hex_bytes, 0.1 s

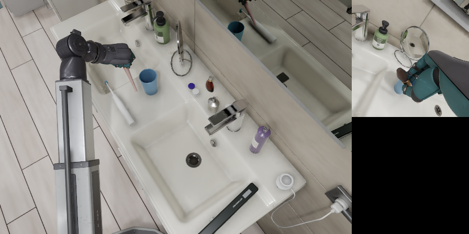R -229 808 629, 3 99 15, 92 -8 38, 13, tips 15 32 122, 24 60 122, 7 60 124, -8 28 64, -17 31 57. Camera 985, -5 89 45, 100 6 0

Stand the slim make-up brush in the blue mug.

80F82C7AD80B8D082CFFF800800800800800800800800800800800800800800800
